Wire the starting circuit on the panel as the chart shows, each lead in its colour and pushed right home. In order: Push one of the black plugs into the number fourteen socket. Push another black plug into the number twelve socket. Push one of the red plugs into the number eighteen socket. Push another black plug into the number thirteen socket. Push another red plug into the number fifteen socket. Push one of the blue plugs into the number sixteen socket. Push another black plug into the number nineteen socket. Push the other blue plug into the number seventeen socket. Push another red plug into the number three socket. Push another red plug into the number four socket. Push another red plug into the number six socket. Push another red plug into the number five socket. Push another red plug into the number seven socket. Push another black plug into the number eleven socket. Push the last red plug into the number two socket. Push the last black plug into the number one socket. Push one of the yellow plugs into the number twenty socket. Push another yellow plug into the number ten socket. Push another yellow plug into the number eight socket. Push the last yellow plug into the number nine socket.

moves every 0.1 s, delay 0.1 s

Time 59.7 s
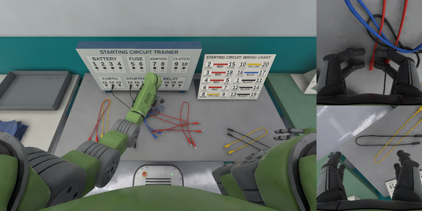C560 R658652287503600506412500548126t518426647i518574647m482574647r482426647e588616258 L481692357489599494454489412018t518518631i518484629m482482631r482519631e463625288 E500560

L500505501508499495500t500495498i500504499m500506497r500493497
L498504498505500497500t500496498i500504499m500506497r500492497
Li500504499m500505498r500494498
L499502499501500500500t500497500i500504499m500505499r500495499
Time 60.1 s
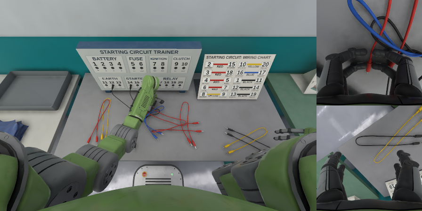C560 R658652287503600506412500548126t518426647i518574647m482574647r482426647e588616259 L482693359494600503454500411008t518513628i518489628m482488628r482512628e461628284 E500560

Lt500497500i500504499m500506498r500494498
Lt500496500i500504499m500507498r500493498
Lt500496500i500505499m500508497r500492497
Lt500496499i500505498m500509496r500490496
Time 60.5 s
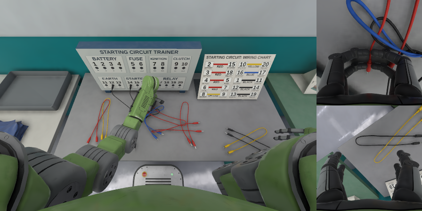C560 R658652287503600506412500548126t518426647i518574647m482574647r482426647e588616258 L482693359494600503454500411000t518509627i518494627m482489629r482511628e461629283 E500560

Lt500495499i500506498m500511495r500489496
Lt500494498i500507497m500512494r500488495
Li500508496m500513493r500487494
Lt500493497i500509495m500514493r500486493
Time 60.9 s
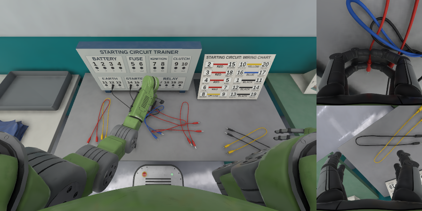C560 R658652287503600506412500548126t518426647i518574647m482574647r482426647e588616259 L482693359494600503454500411000t518509628i518494628m482489629r482511629e461629284 E500560

Lt500492496i500510494m500515492r500485492
Li500511494m500516491
Lt500491495i500512493m500517490r500484491
L499501499m500518490r500483490
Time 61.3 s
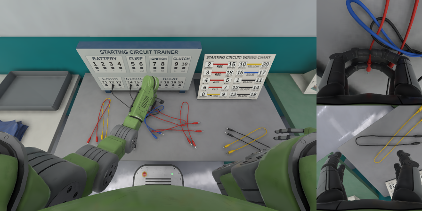C560 R658652288503600506412500548126t518426647i518574647m482574647r482426647e588616259 L482693359494600503454500411000t518508629i518494628m482489630r482511629e461629284 E500560

L499492498t500490494i500513492m500518489r500482489
L499480498500501500500t500489494i500514491m500519488r500481489
L500465499501508500500t500489493i500515490m500520487r500480488
L503456497500516501500t500488492i500516489m500521486r500479487
